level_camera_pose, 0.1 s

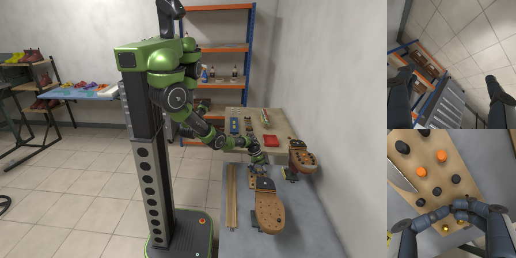R 384 925 1057, 0 100 0, -80 0 61, 5, tips 0 -12 129, 12 10 130, -12 10 130. L 21 818 1534, 6 88 47, -79 33 -52, 126, tips 0 75 145, 12 -74 147, -12 -74 147. Base. Camera 1703, -2 48 88, 100 3 0
R596731514500600500420500561005t500500500i500500500m500500500 L505705634506588547421533448126t500500500i500500500m500500500 B500500500

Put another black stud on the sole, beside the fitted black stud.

R596725512500600500421500561002t500502499i500498499m500499500 L505705634506588548421533449126
